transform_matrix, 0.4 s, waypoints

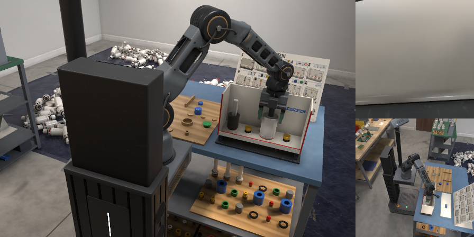R 376 -350 146, 0 0 -100, -3 -100 0, 66. Base. Camera -730 -365 701, 83 29 -48, 35 -94 3
matrix: 1.000 -0.030 -0.005 0.376 -0.030 -1.000 -0.002 -0.350 -0.005 0.002 -1.000 0.146; gripper: 0.066
base: 0.000 0.000 0.000

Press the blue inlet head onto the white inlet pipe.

matrix: 1.000 -0.030 0.000 0.376 -0.030 -1.000 0.003 -0.350 0.000 -0.003 -1.000 0.171
